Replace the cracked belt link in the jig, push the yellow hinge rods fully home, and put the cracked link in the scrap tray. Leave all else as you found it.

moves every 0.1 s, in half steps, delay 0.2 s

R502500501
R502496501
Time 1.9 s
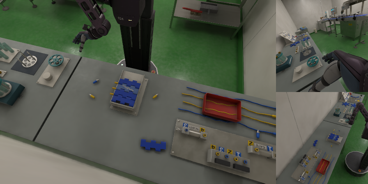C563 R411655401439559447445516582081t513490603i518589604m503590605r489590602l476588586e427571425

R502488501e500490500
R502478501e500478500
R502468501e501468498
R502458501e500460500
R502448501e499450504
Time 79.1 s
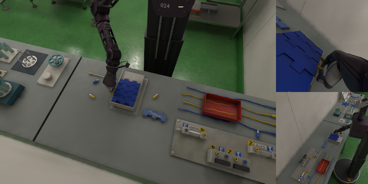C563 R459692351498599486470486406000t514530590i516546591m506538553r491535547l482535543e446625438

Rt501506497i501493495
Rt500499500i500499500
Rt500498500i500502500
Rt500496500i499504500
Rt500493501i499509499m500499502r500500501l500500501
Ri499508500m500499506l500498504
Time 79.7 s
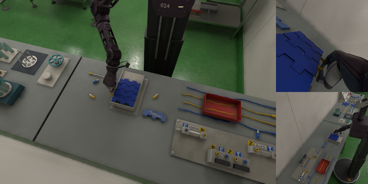C563 R459691351498599486470486406002t514528590i515547592m506538553r491535547l482535543e446625438

Rt500498500i499505500m500499507r500499505l500499503
Rm500499506r500499504l501499505
R497488503t500501500m500500504
R485464511502500501500r500500502l501499503
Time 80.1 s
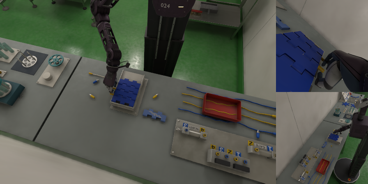C563 R459692351498599486470486406010t514523590i514555591m506536559r491534551l482534546e446625438

R463460529504500500500m500500502r500500502l500499502e450442513
R436478548509502499500l500500501
R415502564511502498500r500500502l500500501
R406512571511502498500
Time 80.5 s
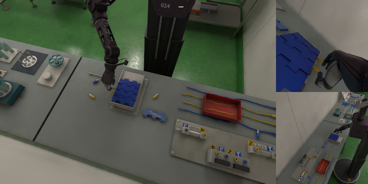C563 R455686354498599487470487405010t514523591i514555591m506536562r491534553l482533549e439616440

R405512573511502500500
R405512573511502500500r500500501
R406516571511502500500
R411522568509502499500
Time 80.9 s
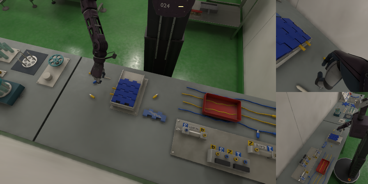C563 R437688368499600494469495405010t514523591i514556591m506536562r491534555l482533550e432603445

R421530559506502500500
R439538547
R460546532
R480550518
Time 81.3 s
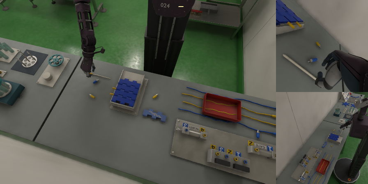C563 R420693380500600499468499405010t514523591i514556591m506536562r491534555l482533550e431599446

R494538504
R500522500
hold
hold
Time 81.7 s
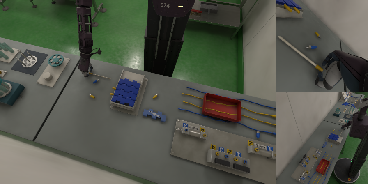C563 R416701384500600499468499405010t514523591i514555591m506536562r491534555l482533550e433605445

Rt501505500i501496501
hold
Ri500496501
Rt500502500i500496500
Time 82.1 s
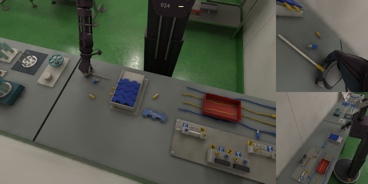C563 R416701384500600499468499405005t515526590i515553591m506536562r491534555l482533550e433605445

Ri500496500
Rt500501500i501496500
Rt500498500i500500501
Rt500503498i500496498m500501499r500500499l500500499
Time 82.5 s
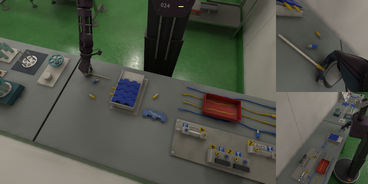C563 R416701383500600499468499405001t515528590i515549591m506536562r491534555l482533550e433605445

Rt501509495i501492495m500500497r500500497l501500498
Rt502514492i503488492
R503498497t501513494i502489494m500500497l501501498
R505484493t501513494i502488494m500500497r500500498l501500498
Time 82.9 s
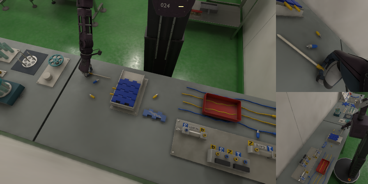C563 R416701384500600499468499405000t515530589i516547590m506536560r492534553l482533548e434605445

R510470487498500499500r500500498
R521460463495502496500i502487493m500500497r500500498l500500498
R534460440490504494500t503513494r500500498l500500498
R543460429488504493500
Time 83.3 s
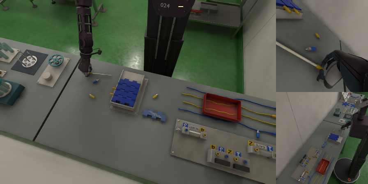C563 R418697381501600498467499405000t514531589i517547591m506536557r492534551l483533546e432602446

R548462433489504496500m500500498r500500498l500500498
R547468452493502497500e495500492
R543476472
R528486489i503487491m500501499r500501499l500501499
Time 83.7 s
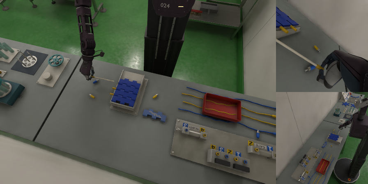C563 R426690369504600492465494407000t514531590i516547591m506536554r492534549l482533544e431602444

R514494497
hold
hold
Rm500501499r500501499l500501500
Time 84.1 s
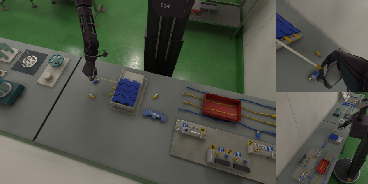C563 R430688368504599491465493407000t514531590i516547591m506537553r492535548l482534543e431602444

R501504503500502500500
R502506505500504500500
R503508508500506500500
R503510508
R504512506502504501500
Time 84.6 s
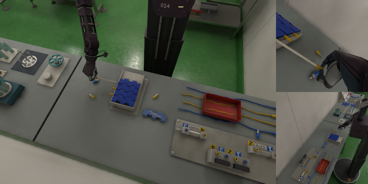C563 R430689369504599491463493407000t514531590i516547591m506538552r492535547l482535543e432603445

R505510504
R507508498500502500500
R510504497
R513502494
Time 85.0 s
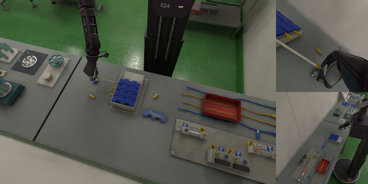C563 R430691370504600491461493408000t514531590i516547591m506538552r492535547l482535543e434605446

R515500495
R515500495
R512498496
hold
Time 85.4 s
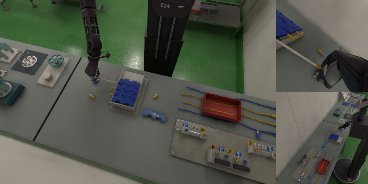C563 R432692369504600491461493408000t514531590i516547591m506538552r492535547l482535543e435607446

hold
R503500499
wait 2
R511500494501494503500
R526500489502486505500
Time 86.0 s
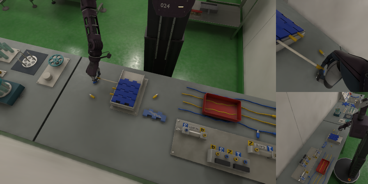C563 R433692369504600491461493408000t514531590i516547591m506538552r492535547l482535543e435607446

R543498484502484507500
R559500482499488508500
R573500479496492505500t503512494r499501499
R582500476492496503500
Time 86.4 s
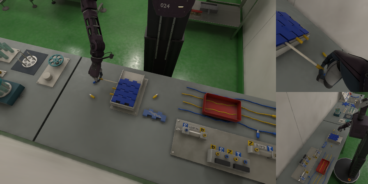C563 R441692366500600491470492405000t515531590i516547591m506538552r492535547l482535543e436609445

R580498477493498502500
R573498479493500502500e542542503
R557498481e530532499
R542500486497500501500e522524498
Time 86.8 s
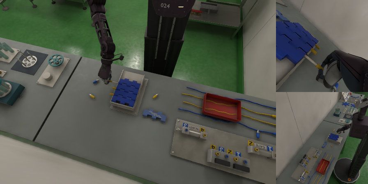C563 R454691363499599487471488405000t516530590i516547591m506538552r491536547l482535543e444618446

R530500490e516516498
R524500492e511512498
R519500495e509508499
Re503504499
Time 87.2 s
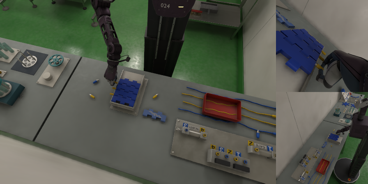C563 R460691361498599486471486405000t516530590i516547591m506538552r491536547l482535543e448621446

hold
hold
R503498499
hold
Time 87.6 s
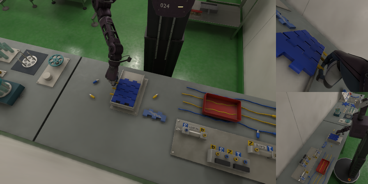C563 R461692360499599486471486405000t515531590i516547591m506538552r491536547l482535543e448622446

hold
hold
Rt502509495i502490493
Rt501503499i501496498
Rt500499500i500501500
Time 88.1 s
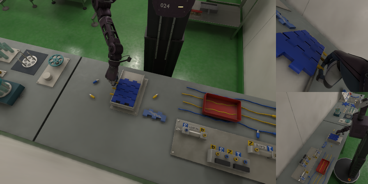C563 R461691360499599486471486405000t515530590i516547591m506538552r491536547l482535543e448622446

Rt500497500i499503500
Rt500495500i499505500
Rt499492501i498508500m500499504r500499504l501498502
R501502498t499496500i499506500m500499505r500499503l500499502
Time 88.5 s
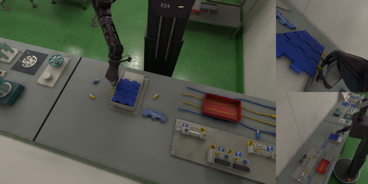C563 R462691360499599486471486405004t515528590i516550591m506538552r491536547l482535543e448622446

Rt499498500m500498507r500498506l500499505
R501496498m500499506r500500503l500499504
R500476500499500497500r500501503l500500503
R497458501497500490500m500500503r500500502
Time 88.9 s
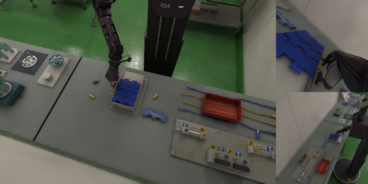C563 R461691360499599486471486405010t514523590i515555591m506536559r491534552l481533547e448622446

R493452502495500481500r500500502l501500501
R487458501494500472500
R484466502493500469500r500500501
R484470502495498470500r500499501l500500501
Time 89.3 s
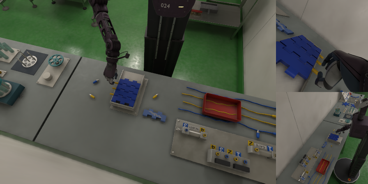C563 R460684361509598483469487406010t514523590i515555591m506536562r491535554l482533549e442615447

R486476503495498474500
R489480502496500477500
R494488500497500486500
hold
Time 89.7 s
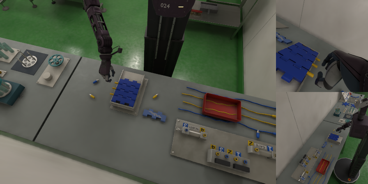C563 R458679361527594480468489406010t514523590i515555591m506536562r491534555l482533550e435606447

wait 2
Rt500500501i499501502
Rt500494508i498508509
Rt500482514i498520514
Rt500473512i499527510
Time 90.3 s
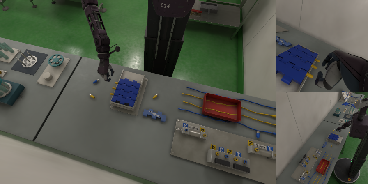C563 R457678361529593480468489406011t514523591i514556593m506536562r491534555l482533550e435605447

Rt499474506i500524503
Rt499482500i501514499
hold
hold
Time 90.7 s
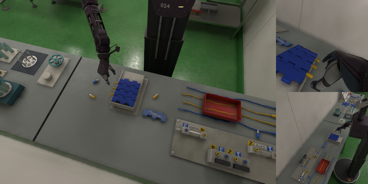C563 R457678361529593480468489406053t514495605i512586605m506536562r491534555l482533550e435605447

hold
R525502480501504498500t500516501i500489501
R548504461500508494500
R573504440499512491500i500488501
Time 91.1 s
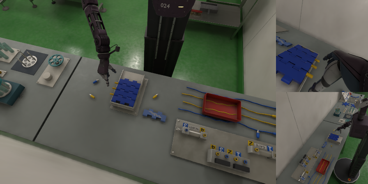C563 R457678361529593480468490406060t513490603i513589604m506536562r491534555l482533550e435606447

R582504433502514490500t500502500i500496500
R588504429502514490500t500511500i500485500m500500498r500500499l501500499e553584452
R590504428502514490500t499503500i499495500m499500500r501500500l501500500e560584446
R590506428500514489500t500505500i500496500
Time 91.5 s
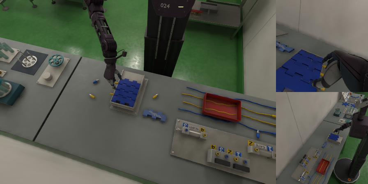C563 R471679351533592478460492409038t513505605i513575605m506536562r491534555l482533550e443621440

R590506428500514489500t500497500i500503500m500500501r500500501
R590506428500514489500t500498500
R588506427499514491500
R588510429501512492500
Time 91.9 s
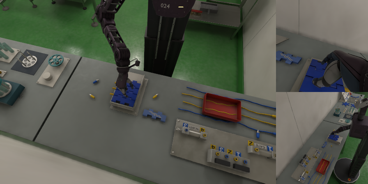C563 R488680337537590475451496413031t513509605i513570605m505536562r492534555l482533550e458636429

R587514431501512492500e588540433
R580526437501510492500
R571536444
R558542456499504497500e551510451
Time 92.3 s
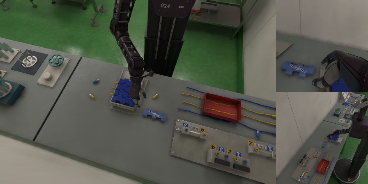C563 R504682324540587472444499417033t513508605i513571605m505536562r492534556l482533550e476645417

R545540468e525504458
R524528482
hold
hold
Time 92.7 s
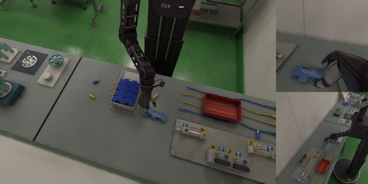C563 R514690316541587471442500419033t513508605i513571605m505536562r492534556l482533550e482646409

hold
hold
hold
R500514500e492498493
R500528500e487496489
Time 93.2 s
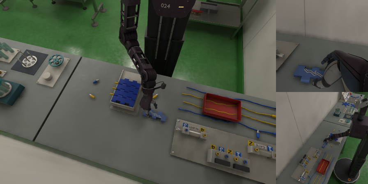C563 R515690315541587471442500419033t513508605i513571605m505536562r492534556l482533550e483646409

R500536500502502501500e492498488
R502534501
R502522501
hold
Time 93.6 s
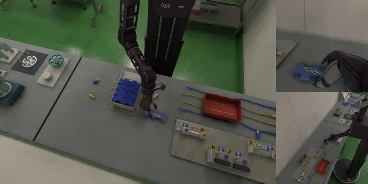C563 R514695315540587471441500419033t513508605i513571605m505536562r492534556l482533550e481646407

hold
hold
Rt500505500i500495500
hold
hold
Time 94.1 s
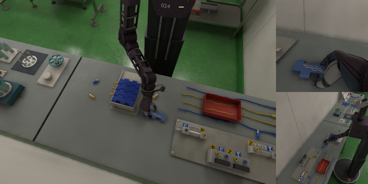C563 R515697316540587471441500419033t513508605i513571605m505536562r492534556l482533550e482646407

Rt500504500i500495500
Rt500504500i500495500
Rt500504500i500495500
Rt500504500i500495500
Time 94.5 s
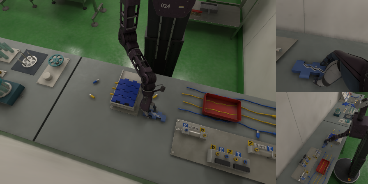C563 R515697316540587471441500419024t513514605i513564605m505536562r492534556l482533550e482646407

Rt500505500i500495500
Rt500505500i500495500
Rt500505500i500494500
Rt499505500i500494500
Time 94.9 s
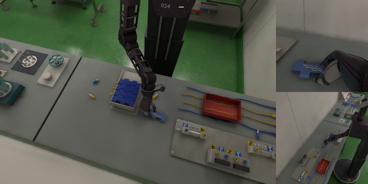C563 R515697316540587471441500419016t513518605i513559606m505536562r492534556l482533550e482646407

Rt499502499i500497499
Rt501513497i502487496m500500499r500500499l500500499
Rt502523492i504477491m500500497r500500497l500500498
Rt503530488i505472487
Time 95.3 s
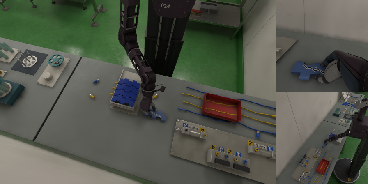C563 R514697316540587471441500419013t513520605i513556606m506536562r492534556l482533550e482646407

Rm500500497l501500498
Rt503526490i503474489m500500497r500500498l501500498
Rt502517495i502483494r500500498
Rt502513497i501486496m500500497r500500498l500500498
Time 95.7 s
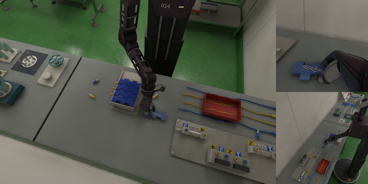C563 R515697316540587471441500419010t512523604i513555605m506536559r492534553l483533548e482646407

Ri502486496r500500498l500500498
Rm500500497r500500498
R502498501t502514496r500500498l500500498
R502486501
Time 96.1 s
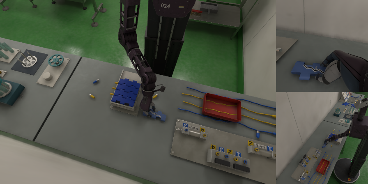C563 R515697316540587471441500419011t513522605i513555605m506536556r492534550l482533545e482646407

R501468498m500501499r500501498l500501499
R501446498
R501430498
R502420501t502517495i502483494m500501499r500501499l500501499e481496499
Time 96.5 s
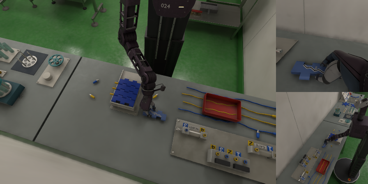C563 R514694316540587471441500419011t513522605i513555606m506537554r492534548l482534544e481646408

R502418501t503520494i503480493e481496493
R503424499t503523492i503478491
R503438499t503526490i504475489r499501499
R503462499t503528489i505473488
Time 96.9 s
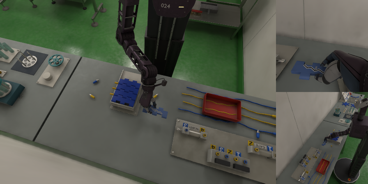C563 R514679316540587471441500419012t513522605i513555605m506538553r492535547l482535543e477645407

Rt504529488i506472487
hold
hold
hold
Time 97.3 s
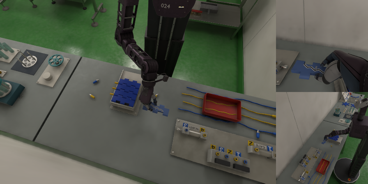C563 R514672316540587471441500419011t514523604i512555605m506538553r491536547l482535543e477645406

B498505501
B494515504
B489527507
R512496502 B484538509
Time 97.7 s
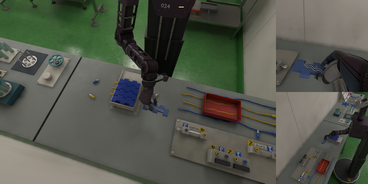C563 R515673316541587471441501419011t514523604i512555605m506538553r491536547l482535543e480645406

B481547511
B478554514
Rt502528488 B476559515
B474563516
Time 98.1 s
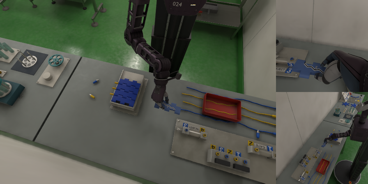C563 R536672319541587472444500417011t514523604i512555605m506538553r491536547l482535543e500645409

B473564516
B474562516
B475559515
B477555514
